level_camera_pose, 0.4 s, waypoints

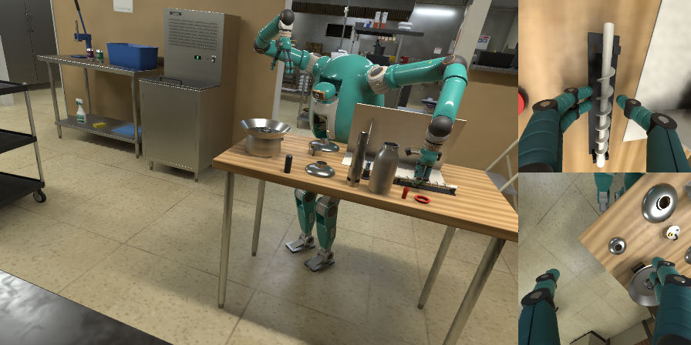R 125 159 1684, 1 100 0, 53 -1 -85, 126, tips 0 -75 146, 12 74 147, -12 74 147. L 667 463 1153, 5 97 25, 25 -25 94, 34, tips 0 26 146, 12 -25 147, -12 -25 147. Base. Camera 1336, 4 40 92, 99 -10 0
R531540671501600500553499415126t500500500i500500500m500500500 L667616538505597525525475594034t500500500i500500500m500500500 B500500500

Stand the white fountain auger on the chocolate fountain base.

L667617538505597524525475594019t500492500i500508500m500508500
